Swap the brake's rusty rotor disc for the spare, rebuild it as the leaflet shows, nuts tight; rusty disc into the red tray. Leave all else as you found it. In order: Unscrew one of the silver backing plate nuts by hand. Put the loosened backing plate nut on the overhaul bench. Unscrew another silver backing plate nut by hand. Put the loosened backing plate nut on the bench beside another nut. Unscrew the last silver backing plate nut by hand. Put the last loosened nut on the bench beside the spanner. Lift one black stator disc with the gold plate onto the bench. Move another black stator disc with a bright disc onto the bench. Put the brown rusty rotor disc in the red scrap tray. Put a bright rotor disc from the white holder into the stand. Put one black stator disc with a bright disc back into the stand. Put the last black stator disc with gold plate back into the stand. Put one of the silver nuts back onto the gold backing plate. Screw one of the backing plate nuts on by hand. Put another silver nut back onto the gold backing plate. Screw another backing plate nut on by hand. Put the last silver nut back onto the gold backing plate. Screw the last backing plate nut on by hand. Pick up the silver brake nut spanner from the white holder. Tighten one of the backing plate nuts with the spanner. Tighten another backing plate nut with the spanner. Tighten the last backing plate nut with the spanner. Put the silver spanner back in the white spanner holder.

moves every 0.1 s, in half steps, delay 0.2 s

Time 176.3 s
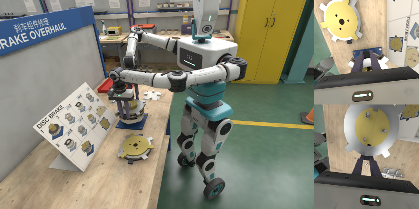C533 R455653506500600500402500518024e461563577 L446652459501600501402501518024e518588436

R500500500500500500512 L500500500500500500512
hold
hold
hold
hold
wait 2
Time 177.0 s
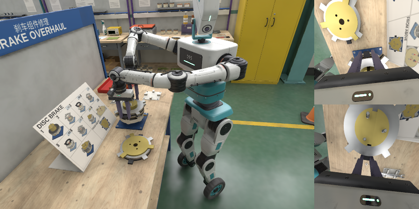C533 R455653506500600500402500518024e461563577 L446652459501600501402501519036e518588436

hold
hold
hold
R500494500 L500492500
R501476503 L501476498
R501452503 L500452496
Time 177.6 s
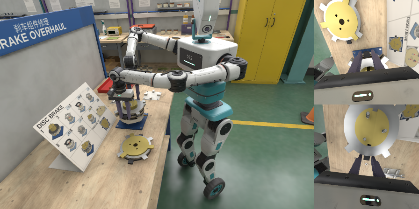C533 R455653506500600500402500518036e461563577 L447652459501600501402501519036e518588436

R502428501 L500426493
R505420487 L504418481
R511434460 L511434453
R516458428e504472433 L515458423
R520482403e503482407 L519482400500500500500
